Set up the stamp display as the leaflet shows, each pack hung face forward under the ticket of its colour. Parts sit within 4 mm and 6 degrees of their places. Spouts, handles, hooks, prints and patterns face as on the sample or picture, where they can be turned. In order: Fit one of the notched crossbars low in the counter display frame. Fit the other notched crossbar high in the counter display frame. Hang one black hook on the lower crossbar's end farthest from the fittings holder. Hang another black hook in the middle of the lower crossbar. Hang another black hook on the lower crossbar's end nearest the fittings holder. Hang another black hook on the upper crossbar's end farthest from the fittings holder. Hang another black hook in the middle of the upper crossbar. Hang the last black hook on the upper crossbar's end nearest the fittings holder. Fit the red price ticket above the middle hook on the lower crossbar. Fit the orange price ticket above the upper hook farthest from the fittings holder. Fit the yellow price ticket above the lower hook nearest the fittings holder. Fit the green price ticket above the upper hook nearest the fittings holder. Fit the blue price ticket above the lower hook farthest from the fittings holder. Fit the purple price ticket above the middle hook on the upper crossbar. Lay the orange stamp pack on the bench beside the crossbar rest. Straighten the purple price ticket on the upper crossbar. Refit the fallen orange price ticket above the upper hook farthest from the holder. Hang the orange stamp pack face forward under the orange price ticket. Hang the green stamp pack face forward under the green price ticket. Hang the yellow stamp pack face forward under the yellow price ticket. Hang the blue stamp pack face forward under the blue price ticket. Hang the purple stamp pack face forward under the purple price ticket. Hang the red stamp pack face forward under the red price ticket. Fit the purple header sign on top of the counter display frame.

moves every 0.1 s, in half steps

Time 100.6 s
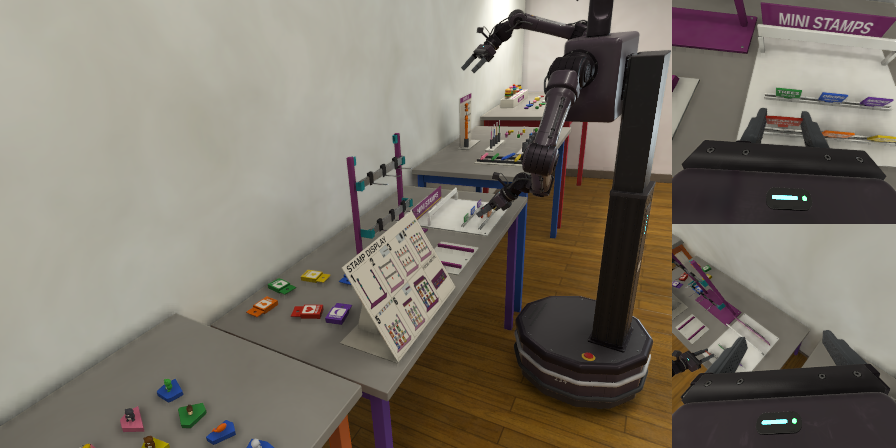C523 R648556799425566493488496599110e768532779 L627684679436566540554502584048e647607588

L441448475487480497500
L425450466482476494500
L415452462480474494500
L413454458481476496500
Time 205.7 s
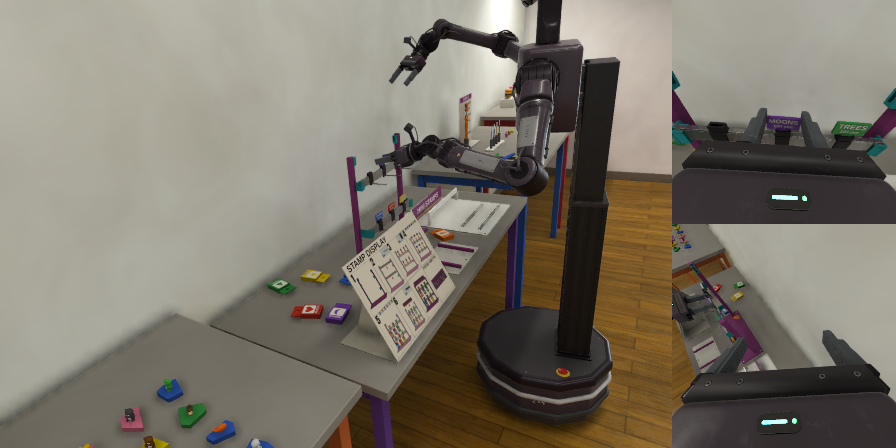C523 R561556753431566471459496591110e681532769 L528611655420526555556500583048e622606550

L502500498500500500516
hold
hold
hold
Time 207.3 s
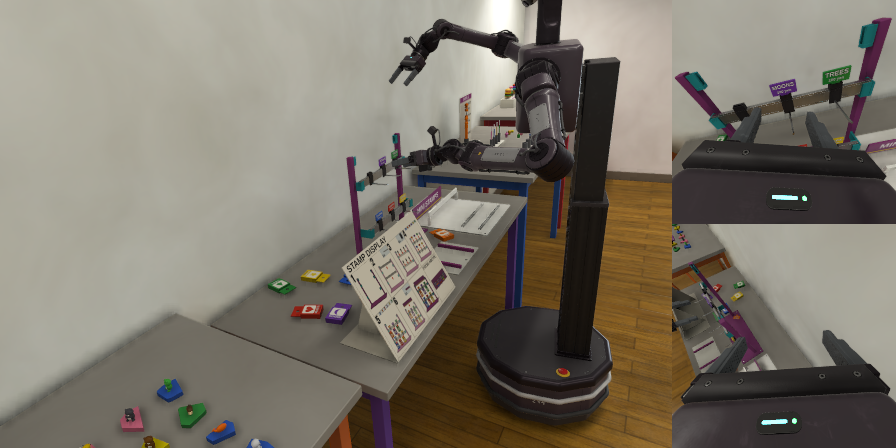C523 R560556753431566471459496591110e681532769 L543615642422527556562533571064e629590533

L520530477468514520500
L518530479468512520500e491474487
L515532481470512520500e491480491
L511532483470512520500e492484493
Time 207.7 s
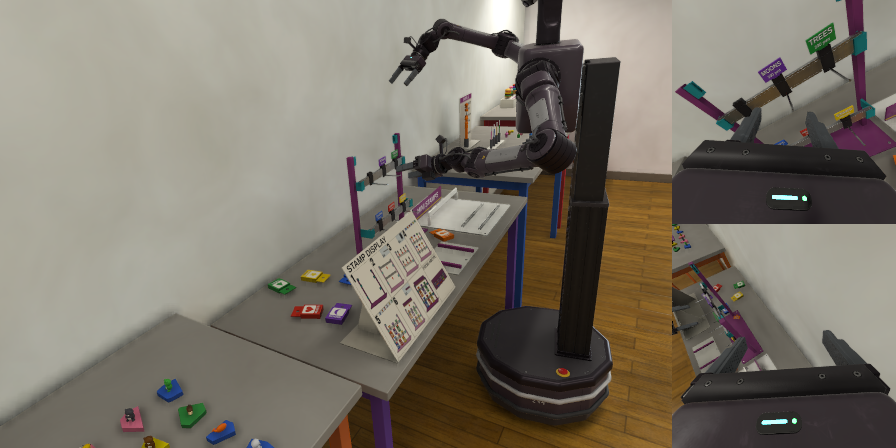C523 R561556753431566471459496591110e681532769 L547622638423528558562558553064e628583529

L511534483469512518500
L509532483471512518500
L509534483471512518500
L509532485469512518500
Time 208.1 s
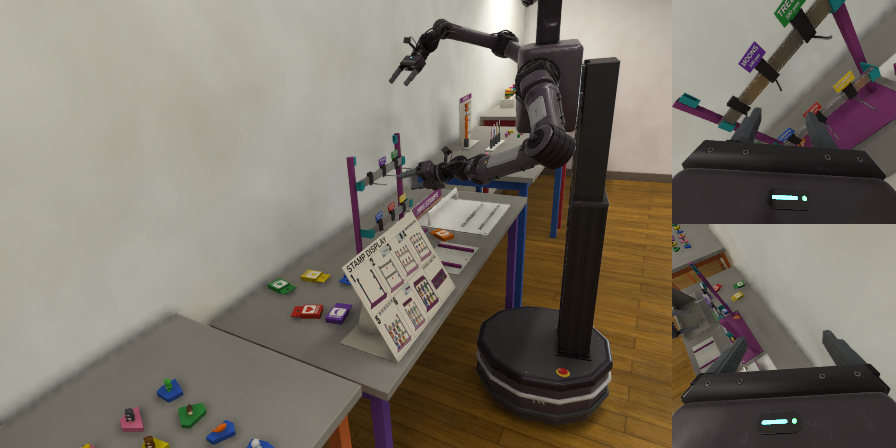C523 R560556753431566471459496591110e681532769 L548629635425531558556576532064e626580528

L509532485469512518500
L507532485470514520500
L507534486470514520500
L505534484469512518500
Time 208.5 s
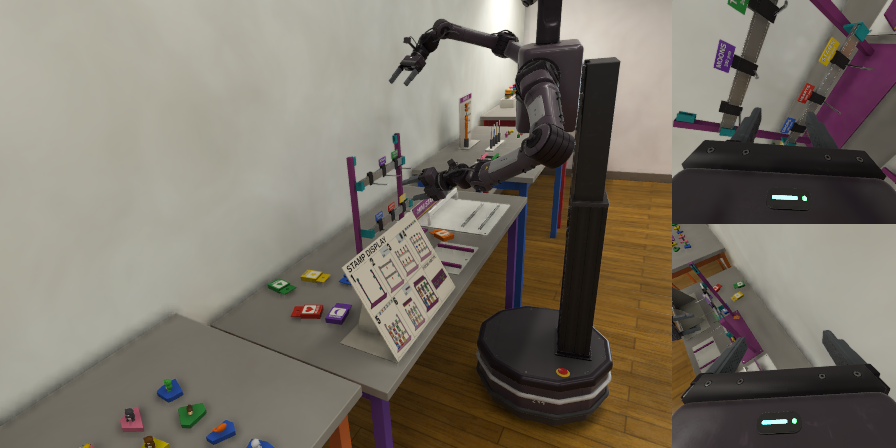C523 R560556753431566471459496591110e681532769 L550637632426534558546588507064e626579528

L507532486469512518500
L505532486469512518500
L505534486471512518500
L503534486471512518500
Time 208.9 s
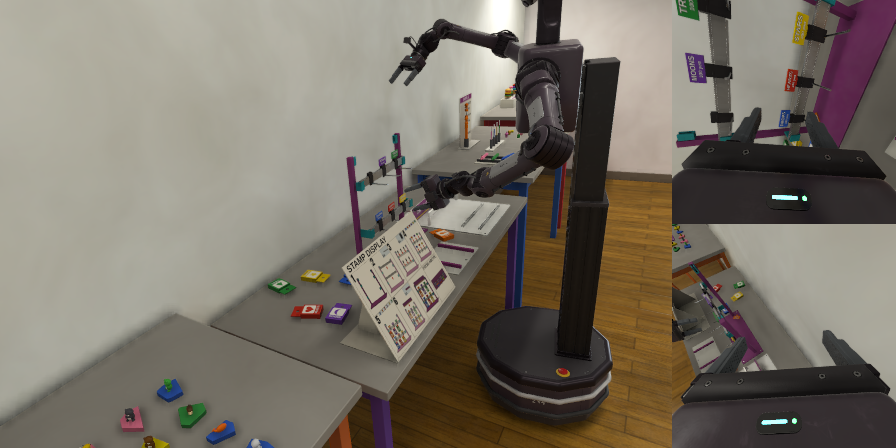C523 R561556753431566471459496591110e681532769 L550644629426537556535592484064e626580528

L503534488469512518500
L501534488469512518500
L499534488469512518500
L499534488469512518500
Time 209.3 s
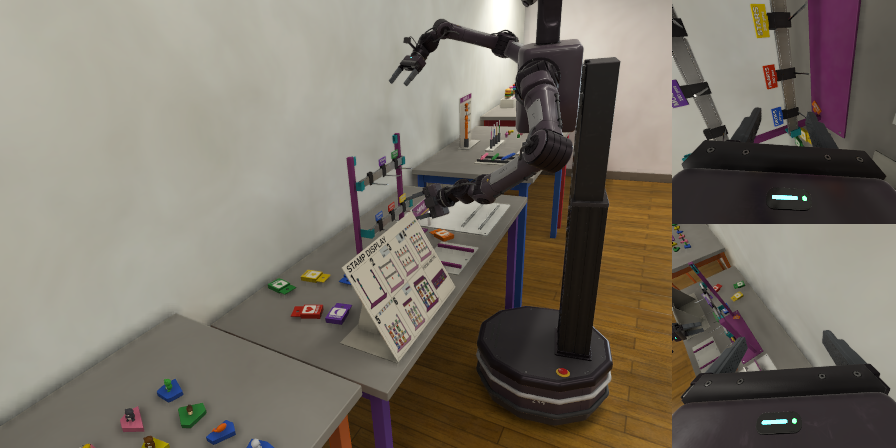C523 R561556753431566471459496591110e681532769 L550652627426541554520589460064e626583530

L497536488469512518500
L497538488469514518500
L495536490469512518500
L493538489469512518500
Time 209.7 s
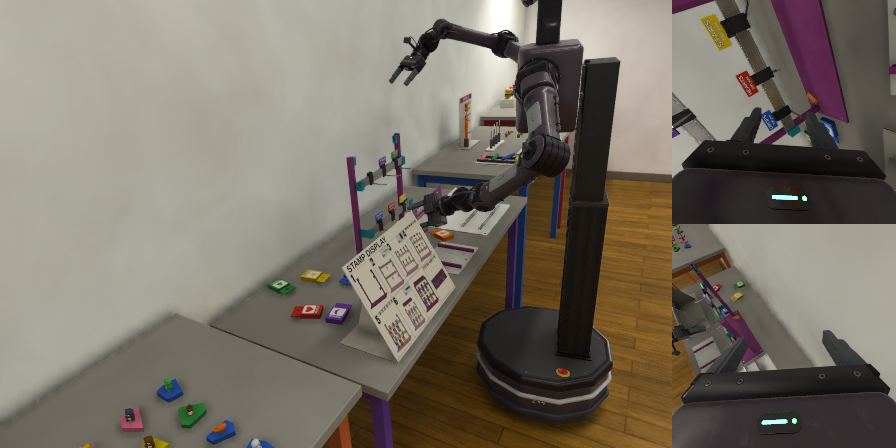C523 R560556753431566471459496591110e681532769 L549661624425543550501576436064e626587532

L491538489469512518500
L491538491469512518500
L489538491469512516500
L485540491469512516500
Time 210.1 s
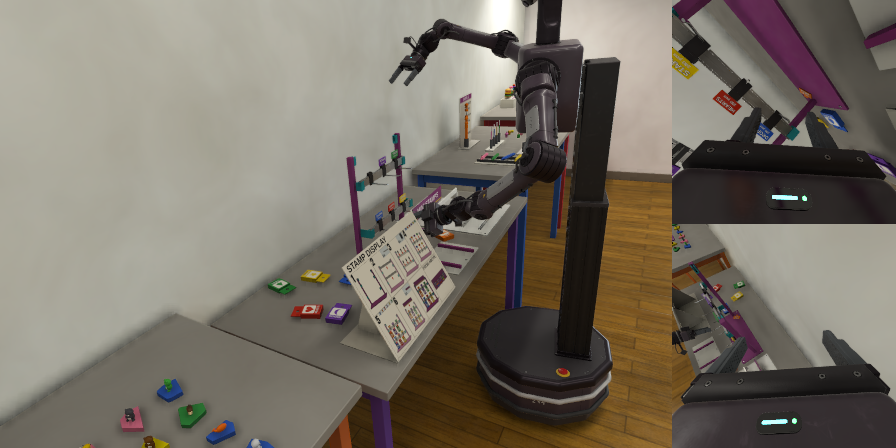C523 R561556753431566471459496591110e681532769 L546670622424546547485558420064e625592535

L485542493469512518500
L482540495469512518500
L480540494469510518500
L478540496469510516500
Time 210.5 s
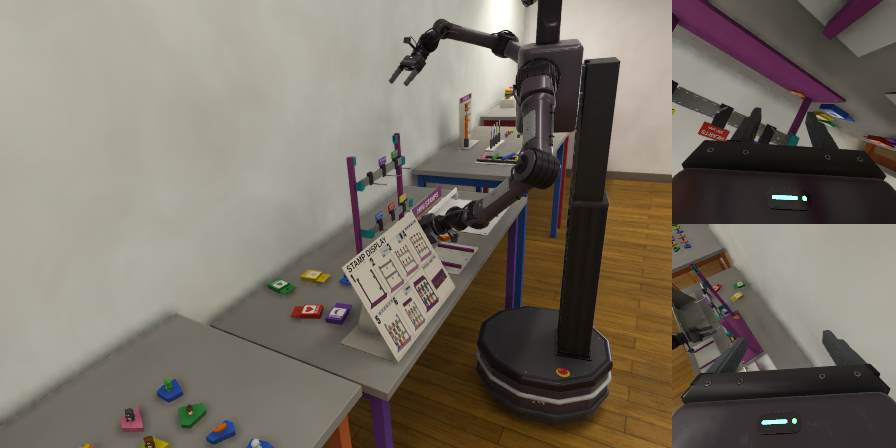C523 R560556753431566471459496591110e681532769 L541680621422546542472534410064e624598540

L476540496469512516500
L474540496469512518500
L470540500469510516500
L464536501473510514500
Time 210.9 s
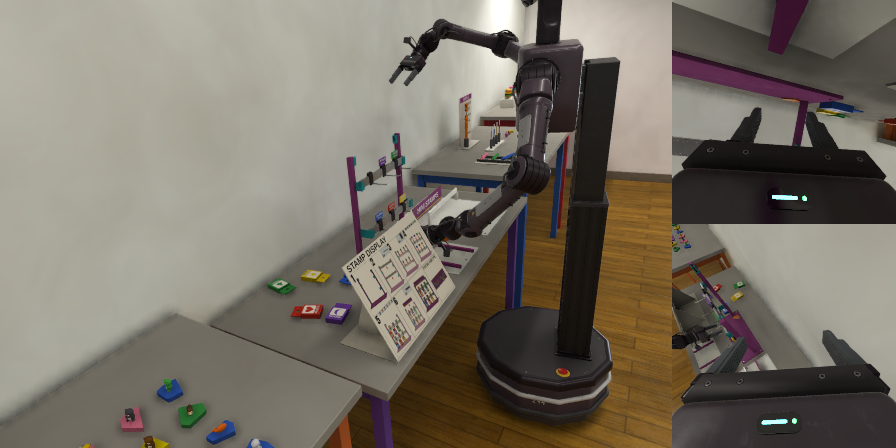C523 R561556753431566471459496591110e681532769 L535688621420546539462511408064e622604548

L455528507483512513500
L447520510491510509500
L447514512498508506500
L455508511500508502500
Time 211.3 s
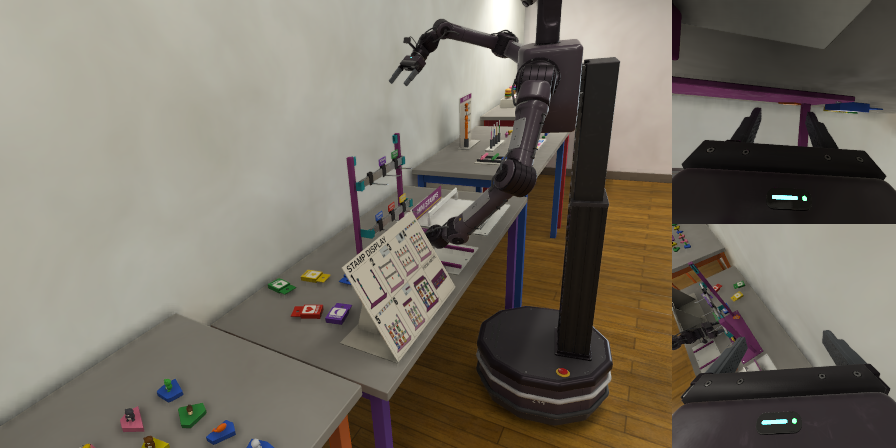C523 R560556753431566471459496591110e681532769 L523693623420543542454500411064e616608557

L475504506
hold
hold
hold
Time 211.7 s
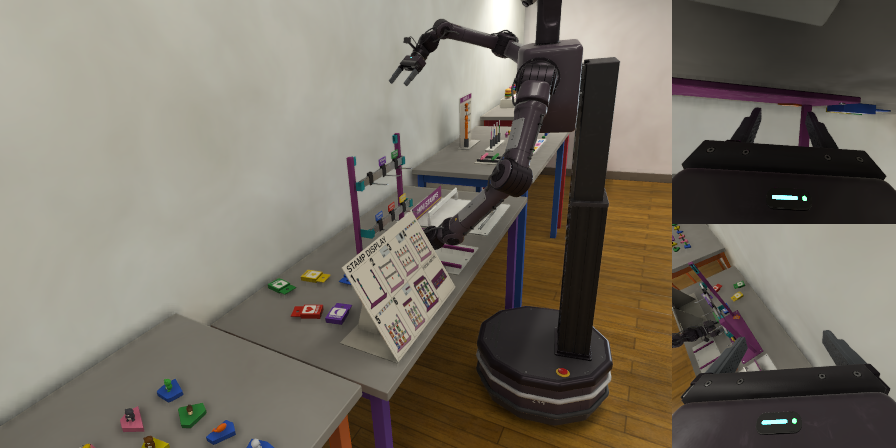C523 R561556753431566471459496591110e681532769 L521694624420543543453500412064e615609559

L490498501502502502460
L476500504502502502460
L469502506502502502460
L469502506502504502500
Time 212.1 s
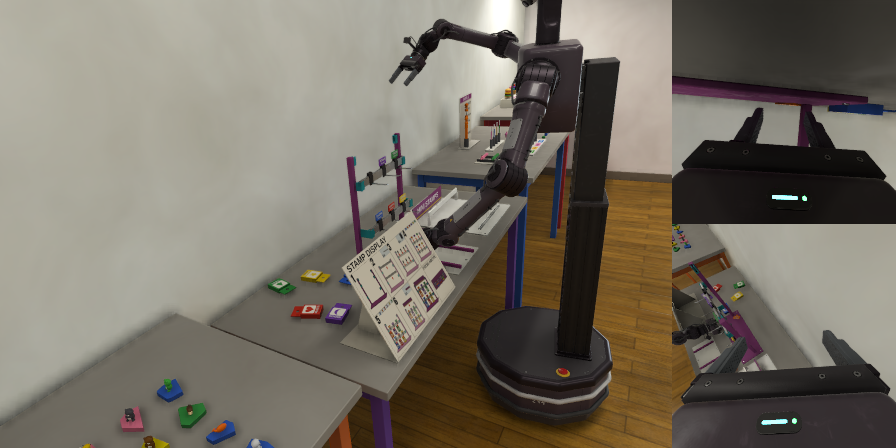C523 R560556753431566471459496591110e681532769 L515694625421541545451500413051e613610562

L471502506500504502460
L476500504500502502469
L488500503
L498498500
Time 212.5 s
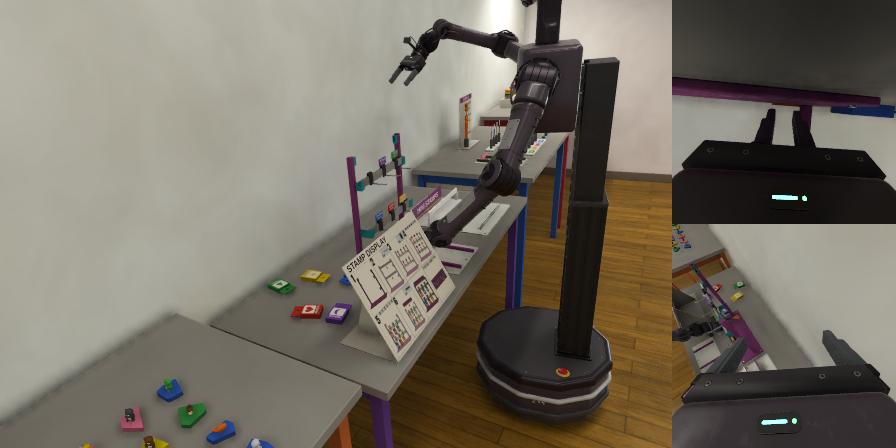C523 R560556753431566471459496591110e681532769 L511695626421540546450500414024e610610566

hold
hold
hold
hold
hold
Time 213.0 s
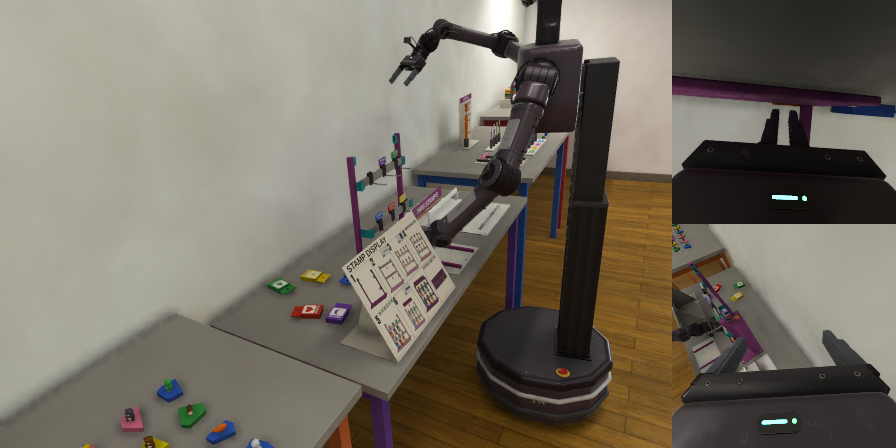C523 R561556753431566471459496591110e681532769 L511695626421540546450500414013e610610566

L490500503
L479500508502502502500
L477500512
L479502510
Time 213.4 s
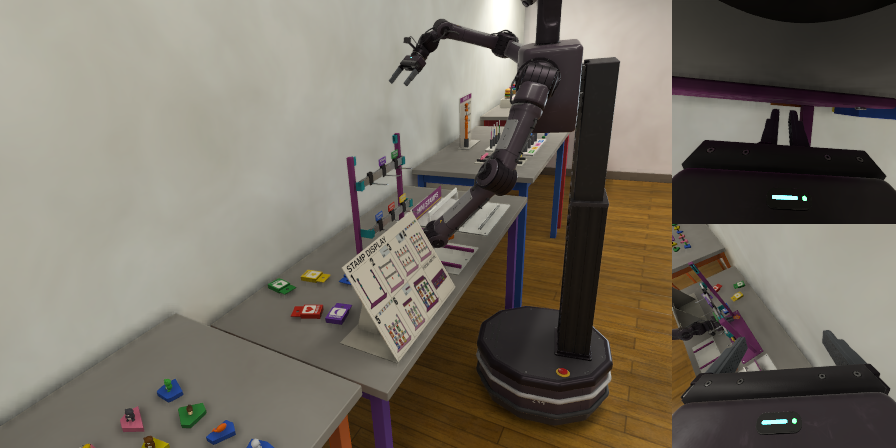C523 R560556753431566471459496591110e681532769 L507695628421539547449500414013e608611571

L481500511
L485500509
L489500507
L490500505
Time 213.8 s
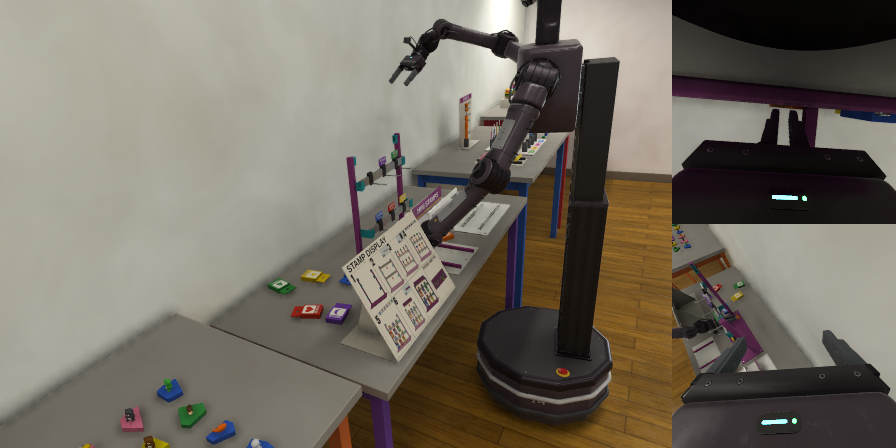C523 R561556753431566471459496591110e681532769 L503696630421539547449500414013e605611576

hold
L500500500
hold
hold
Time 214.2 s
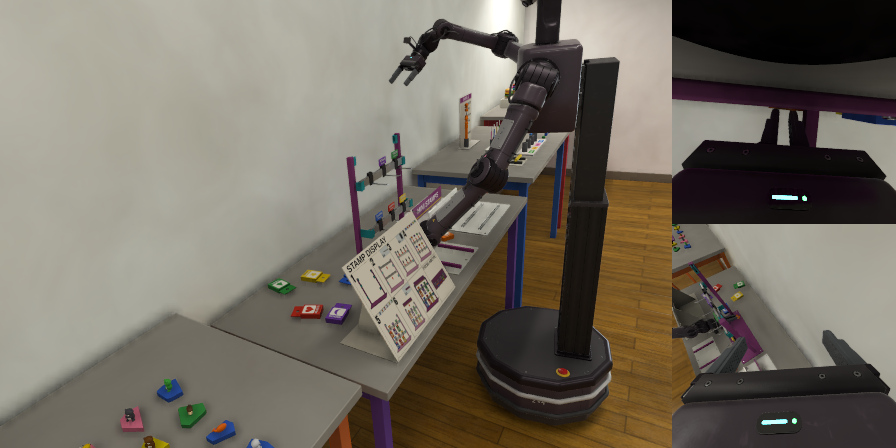C523 R560556753431566471459496591110e681532769 L502696630421539547449500414013e605611578

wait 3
L502500498
L502502498
hold
L502504498
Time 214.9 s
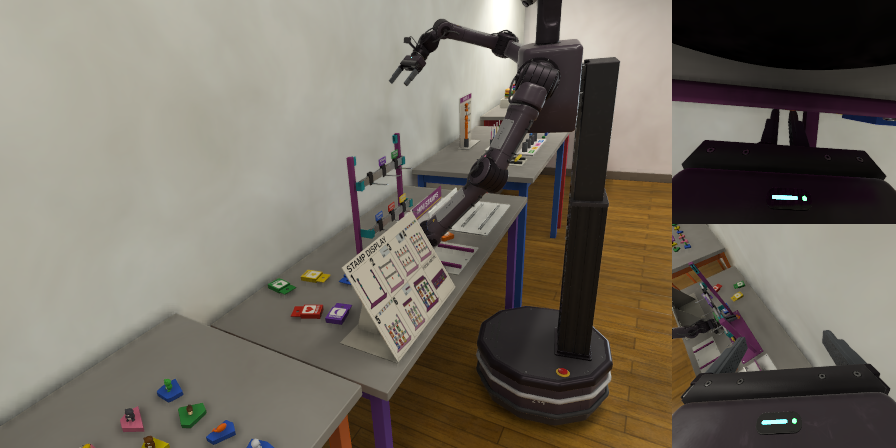C523 R561556753431566471459496591110e681532769 L502696630421539547449500414013e605612579

L502504498
L502498498500500500500
hold
hold
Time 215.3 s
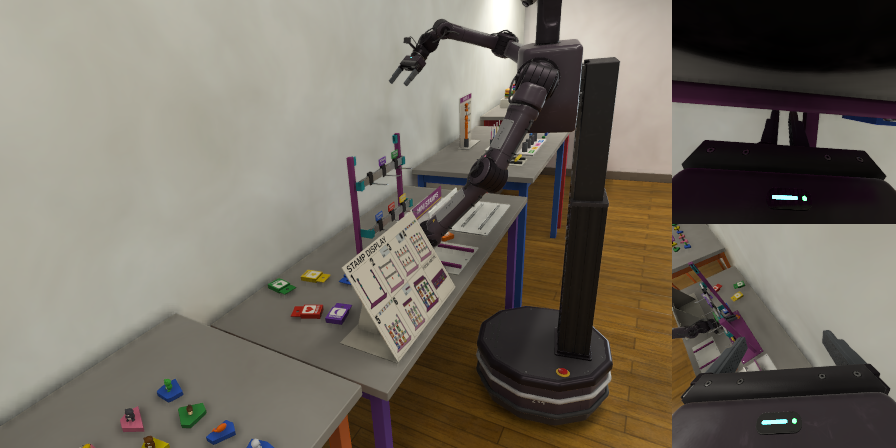C523 R561556753431566471459496591110e681532769 L502696631421539547449500414013e605612579

hold
hold
hold
L504500500
hold
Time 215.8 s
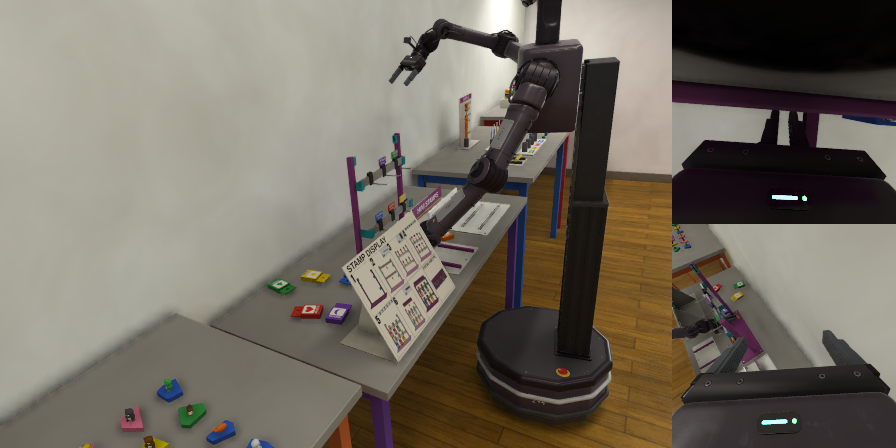C523 R561556753431566471459496591110e681532769 L502696631421539547449500414013e605612579

L508500499
L512500495
L519500489
L525500486
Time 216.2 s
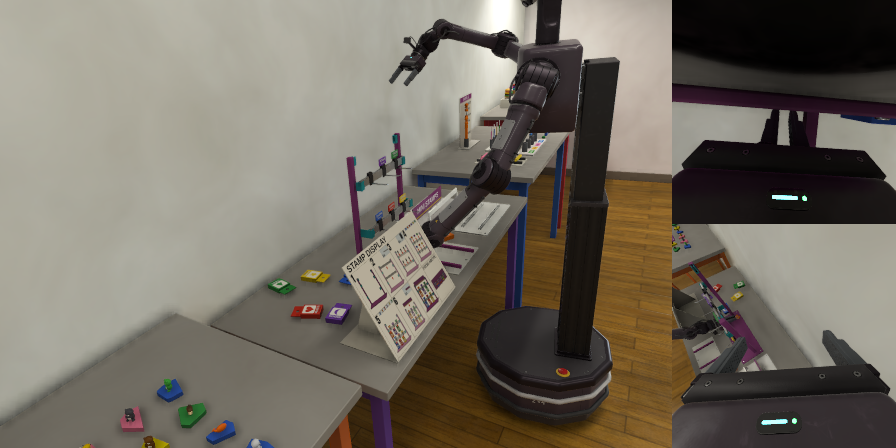C523 R561556753431566471459496591110e681532769 L505696629421539547449500414013e606612576

L529500484
L531500486
L531500484500502498500
L529498488500506500500
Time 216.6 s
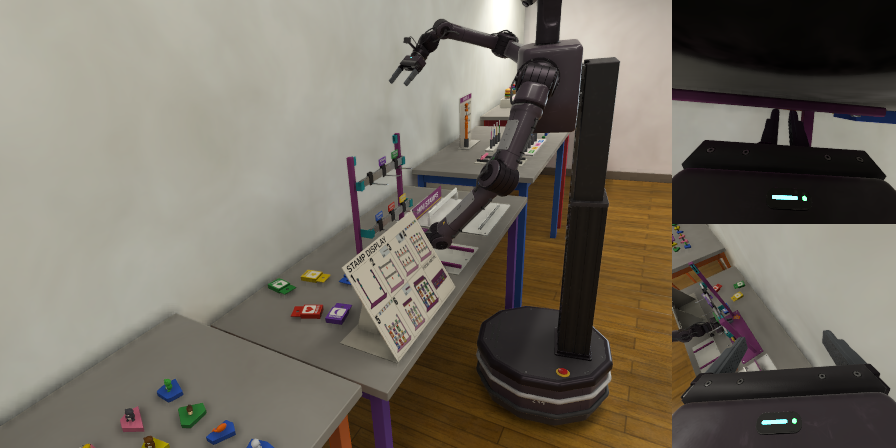C523 R561556753431566471459496591110e681532769 L511696626421539548448500415013e609611569

L525498490
L520498496500504500500
L512498497
hold
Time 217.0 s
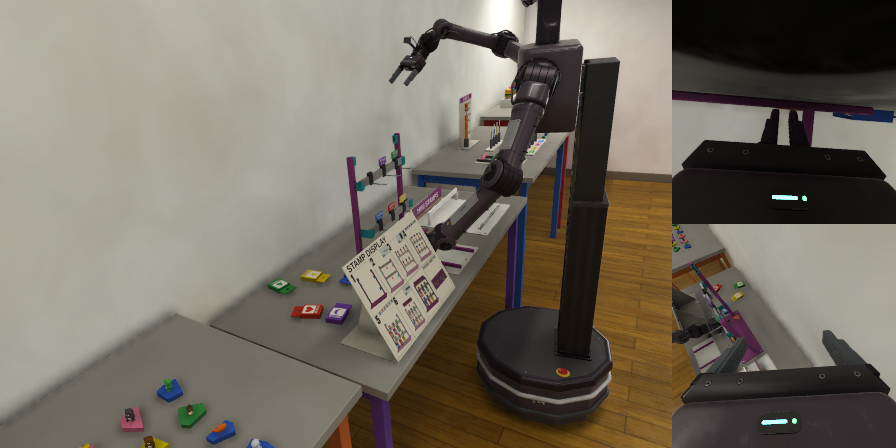C523 R561556753431566471459496591110e681532769 L515696626423539550446500416013e611611566

hold
hold
hold
L496494504496506504500
L487490509491512507500
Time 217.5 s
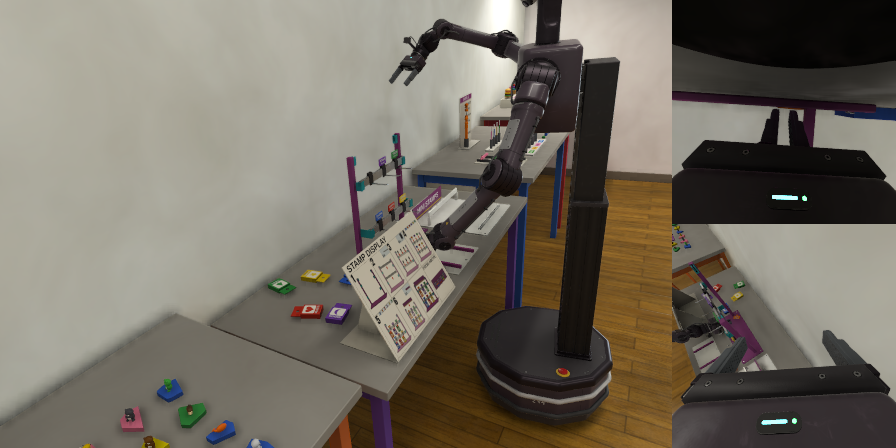C523 R561556753431566471459496591110e681532769 L514696626423539551444498417013e610610566

L477492514492510505500
L470494520496506504500
L470498522498504502500
L472500522
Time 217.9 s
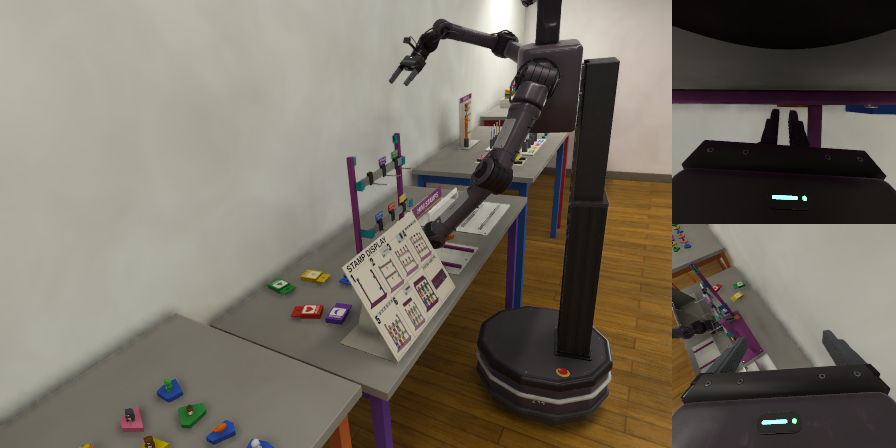C523 R560556753431566471459496591110e681532769 L507695631425539553440493420013e606610571

L477500516
L483502511
L494504506
L500502502
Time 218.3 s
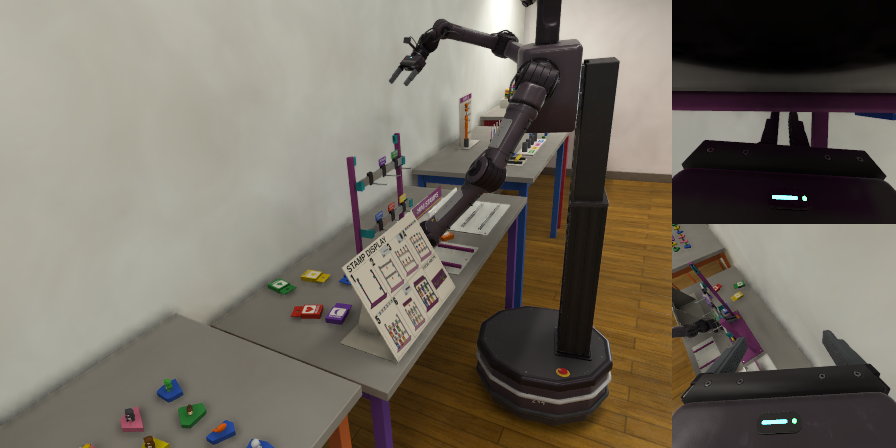C523 R560556753431566471459496591110e681532769 L504696633425539553440493421013e603611578

L500502498
L502502498
hold
hold
L506504498
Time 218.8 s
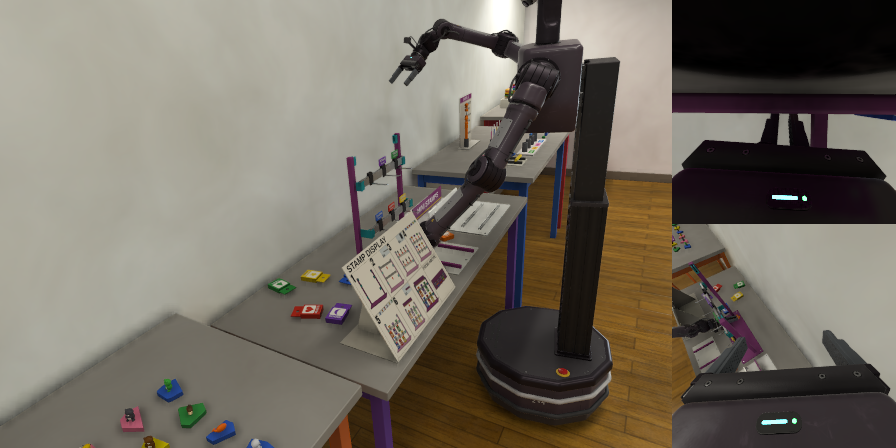C523 R561556753431566471459496591110e681532769 L504696633425538553440493420013e603611579

L510504497
L516504495
L521504492500502498500
L527504488
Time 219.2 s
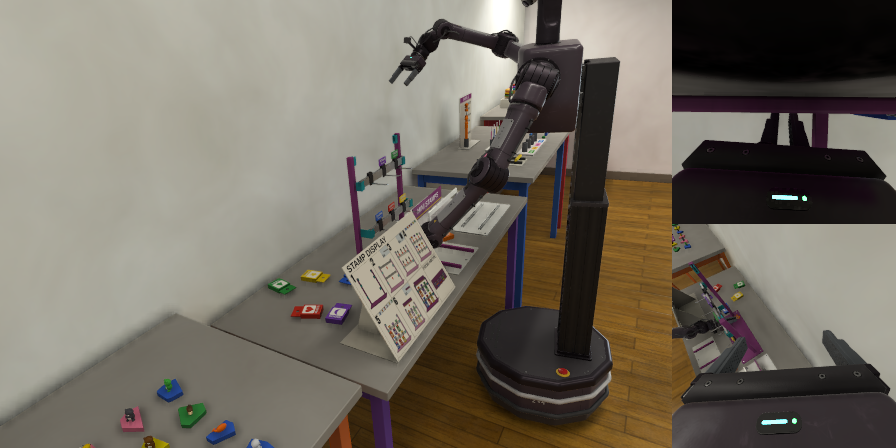C523 R561556753431566471459496591110e681532769 L506696633425538554439493421013e604611577

L529504482498502498500
L529502482
L531502482
L533502484
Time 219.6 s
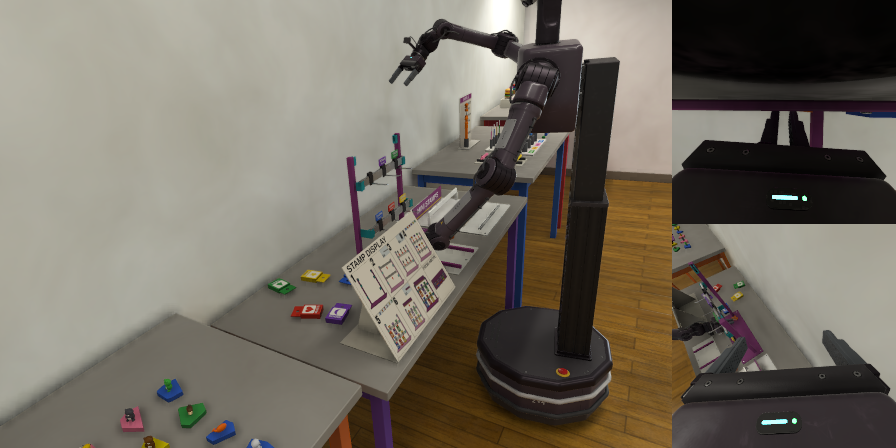C523 R560556753431566471459496591110e681532769 L512697629426539554439493421013e607610570

L531502488
L529502492
L524502498
L516502497
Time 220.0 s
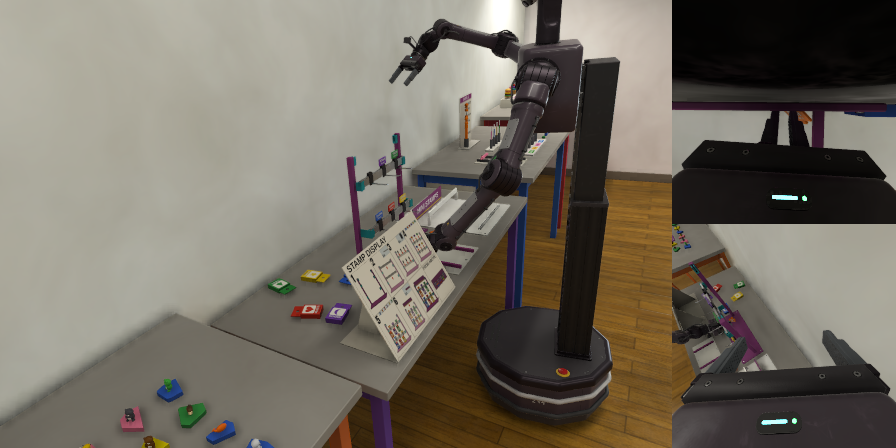C523 R561556753431566471459496591110e681532769 L517697628426539554439493421013e610610566

hold
hold
hold
hold
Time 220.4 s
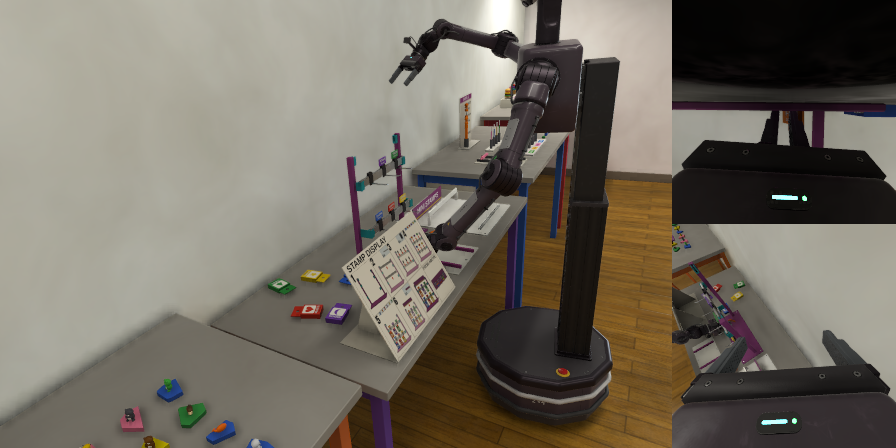C523 R561556753431566471459496591110e681532769 L518697628426539554439493421013e610610565

L502498498
L500496498
L498496498
L496494498
